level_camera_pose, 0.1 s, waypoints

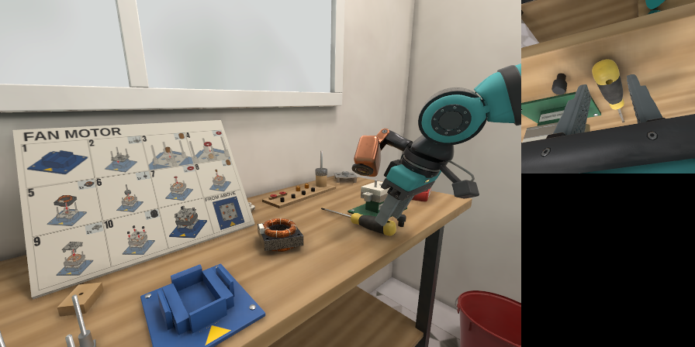R 267 215 477, -21 92 33, -83 0 -55, 46. Camera 262, -1 22 97, 100 5 0
R567554369479592533417500445046

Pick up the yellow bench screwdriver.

R565561372478592532417499445046
